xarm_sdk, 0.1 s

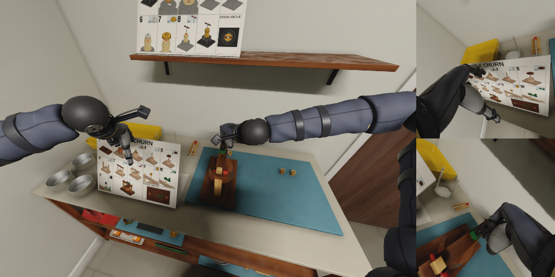R 549 -143 271, 24 4 -97, 96 16 25, 0, tips 21 44 80, 17 49 125, 6 44 75, -10 40 66, -22 38 60. L 518 201 317, 0 -1 -100, -96 -26 0, 96, tips 15 13 123, 24 -106 124, 6 -106 125, -10 -40 66, -21 -39 59. Base. Camera 131 -12 649, 77 -12 -63, -15 -99 0
right.set_servo_cartesian([549.3, -143.2, 271.0, 165.7, 0.2, 99.2])
right.set_gripper_position(0)
right.move_thumb(21.1, 44.4, 80.0)
right.move_index(17.0, 48.7, 124.8)
right.move_middle(6.0, 43.6, 74.5)
right.move_ring(-9.7, 40.2, 66.3)
right.move_little(-21.7, 38.5, 59.5)
left.set_servo_cartesian([518.1, 201.0, 317.1, -180.0, -0.3, -74.7])
left.set_gripper_position(850)
left.move_thumb(14.8, 12.7, 122.8)
left.move_index(23.9, -106.1, 124.0)
left.move_middle(6.5, -106.2, 125.3)
left.move_ring(-9.9, -40.2, 66.0)
left.move_little(-21.4, -38.7, 59.4)
base.move(0.0, 0.0, 0.0)

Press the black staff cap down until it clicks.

right.set_servo_cartesian([549.3, -145.5, 258.1, 167.2, 0.4, 99.0])
right.move_thumb(21.7, 44.1, 80.4)
right.move_index(17.1, 47.4, 124.7)
right.move_middle(5.9, 43.3, 74.5)
right.move_ring(-9.7, 40.2, 66.2)
right.move_little(-21.7, 38.5, 59.4)
left.set_servo_cartesian([520.9, 200.4, 316.1, -180.1, -0.2, -74.7])
left.move_thumb(14.9, 12.6, 122.8)
left.move_index(23.8, -105.4, 123.9)
left.move_middle(6.4, -106.4, 125.3)
left.move_ring(-9.8, -40.4, 66.5)
left.move_little(-21.2, -38.6, 59.3)
